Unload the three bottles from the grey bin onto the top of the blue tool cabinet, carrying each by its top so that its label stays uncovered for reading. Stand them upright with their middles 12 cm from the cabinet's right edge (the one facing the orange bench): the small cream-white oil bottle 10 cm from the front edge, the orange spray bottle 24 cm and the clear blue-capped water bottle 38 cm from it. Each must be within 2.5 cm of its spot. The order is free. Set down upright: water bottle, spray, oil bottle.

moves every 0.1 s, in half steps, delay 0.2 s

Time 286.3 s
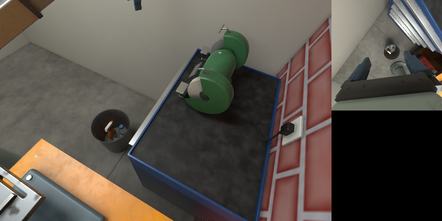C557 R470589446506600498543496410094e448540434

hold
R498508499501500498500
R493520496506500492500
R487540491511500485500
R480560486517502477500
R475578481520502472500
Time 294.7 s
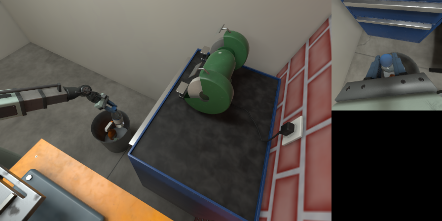C557 R427732400564577493489500401033e373677389

R512390472
R514390472500504498500
R517390469
R519392469500504498500
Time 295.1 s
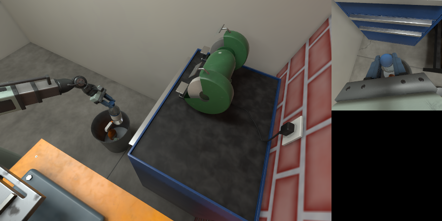C557 R429708394563577491486500401033e374657385

R520392466500506498500
R520394466
R524394465500504498500
R526396465500506498500
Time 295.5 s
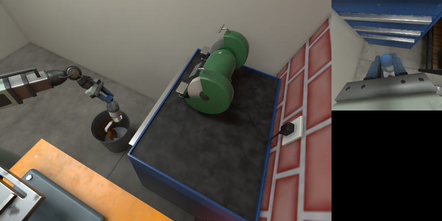C557 R433685388563577489483500401033e376638380

R529396466
R528400464500504498500
R532400463500506498500
R536398462500506498500
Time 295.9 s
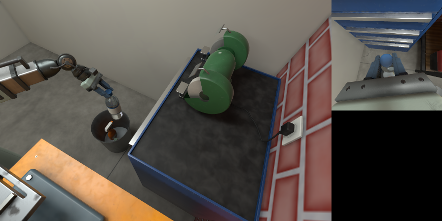C557 R438663380563577487480500402033e381619374

R536402462500504498500
R539400457500504500500
R541402459500506500500
R542406461500506498500
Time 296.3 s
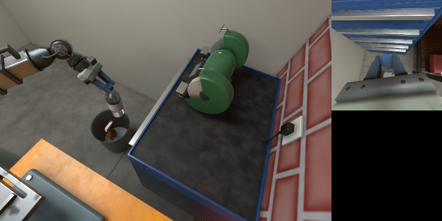C557 R445641372562577485476500403033e388601369

R547404456500506498500
R549408455500504498500
R551412455500504498500
R552412452500506498500
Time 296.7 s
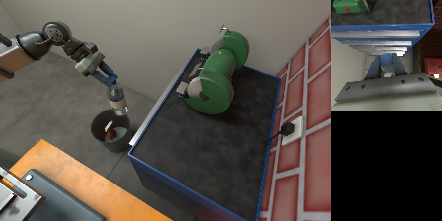C557 R455621362561577482472500404033e397584363

R557414449
R560420450500504498500
R563424447500506498500
R565428445498506500500
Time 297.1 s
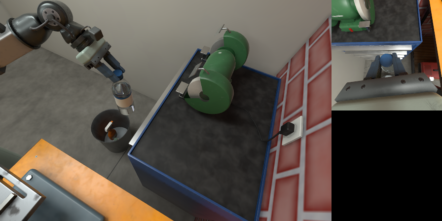C557 R466602352561577481469500405033e409567355

R570432442498506500500
R574438441500506498500
R578446440
R580452439500504498500
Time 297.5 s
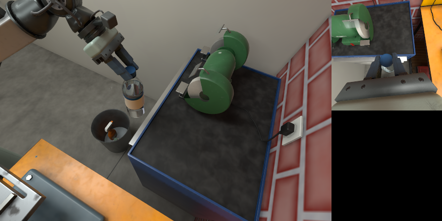C557 R480587340560577478466500406033e424553347

R581458437500506500500
R583464436500506500500
R587470435
R588476437500504498500
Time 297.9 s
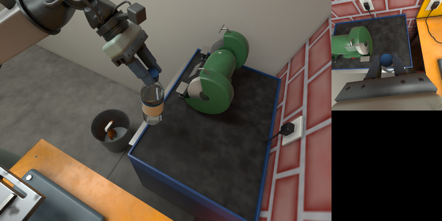C557 R497577327559577476462500407033e441544337

R589480435500506498500
R591484434
R588490437498504499500
R588494437
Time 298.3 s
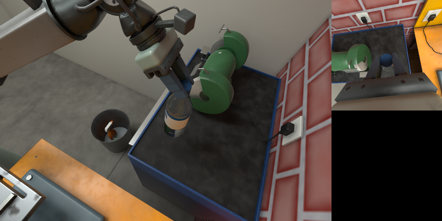C557 R517572312559577474459500409033e461539325

R590500439500504500500
R593504436500504500500
R592512438500504500500
R588516439500504498500
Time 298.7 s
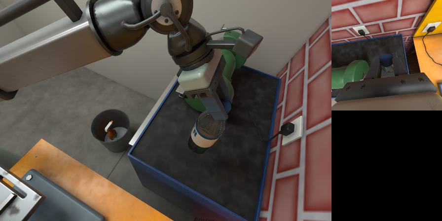C557 R536572298558577472456500410033e480537314

R587528444
R582540447500502498500
R573558461500502500500
R559572473500502500500
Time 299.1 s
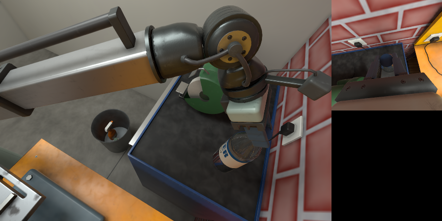C557 R556576285557577471454500411033e499541303

R538564487
R521550495
R510532500
R506522501
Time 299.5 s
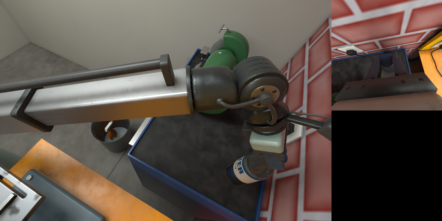C557 R569591278557577470453500412033e512554297

R502506500
hold
R500500500
hold
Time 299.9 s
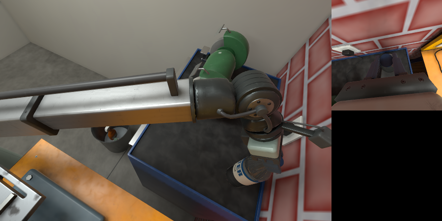C557 R571596278557577470453500412033e514558297

R500502502500500500533
hold
hold
hold
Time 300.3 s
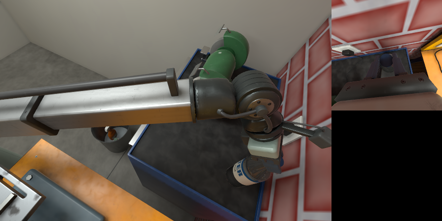C557 R571596278557577470453500412033e514558297

R500500500
hold
hold
hold
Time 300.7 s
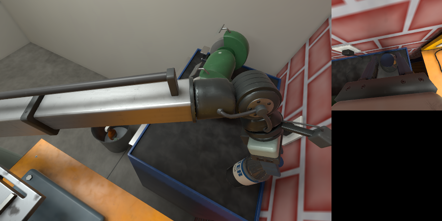C557 R571596278557577470453500412054e514558297

hold
R491486504
R480470511
R464446519
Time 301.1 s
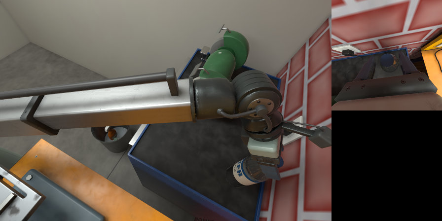C557 R571596278557577470453500412066e514558297

R452432524
R447430527
R444442530502500500500
R436474541506498499500
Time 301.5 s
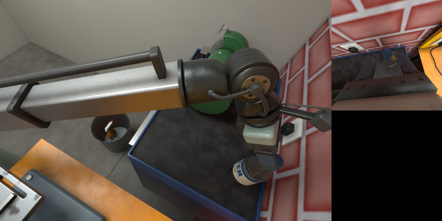C557 R564585282557576470453500412066e507549300

R426506549509496496500
R421534556511496495500
R415546558513496495500
R419554557514496497500
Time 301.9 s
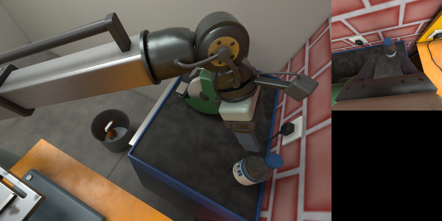C557 R550579291559577474454504411066e493544306

R420558559514496497500
R422562558514498499500
R421560556514500499500
R423560556512502499500
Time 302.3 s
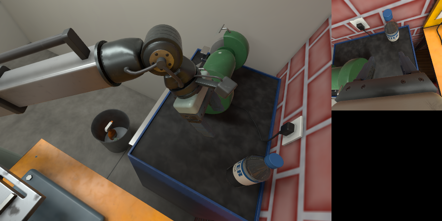C557 R532590304562577483457514411066e473554313

R423564556512502499500
R423568556512502499500
R427566553512504499500
R425568556513506501500
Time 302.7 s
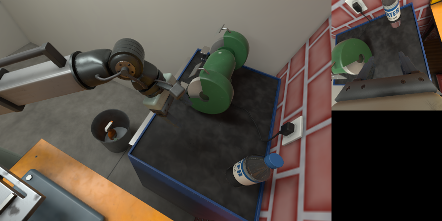C557 R515604316563577490457523413066e455567320

R427570553513506501500
R429568553512506499500
R427572553510508500500
R429574553511508501500
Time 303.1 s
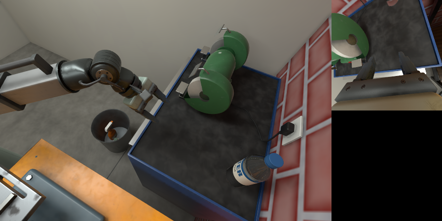C557 R500618328563578494454531417066e439580328

R432574552511510501500
R432576552511512501500
R434574549508512500500
R436576549508512500500
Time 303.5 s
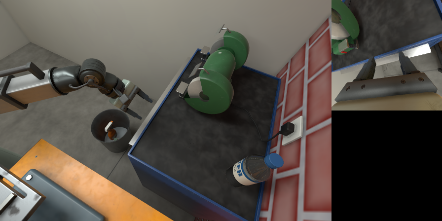C557 R484634339563578496448538423066e424594337

R434582549507514502500
R435582547507516502500
R439580546506516501500
R440582548504518501500
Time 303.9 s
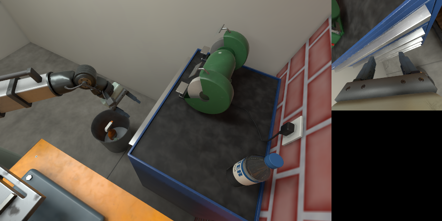C557 R470651350562578495441542431066e410609346

R439584546505518503500
R439586546505520505500
R441586545503522505500
R441586545501524506500
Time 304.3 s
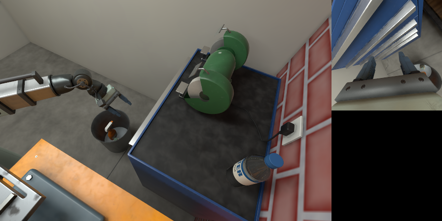C557 R457669360560579490432544441066e399623357

R443586543501524506500
R443586543501526506500
R443590545502528508500
R443588545500528510500
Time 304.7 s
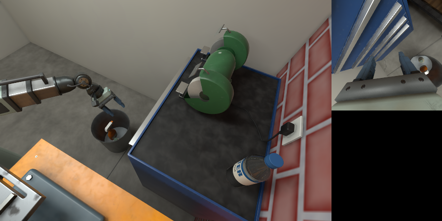C557 R444688370555581481422543455066e391638369

R443590545501530512500
R443590545503532512500
R445590542503532514500
R443594545504534516500
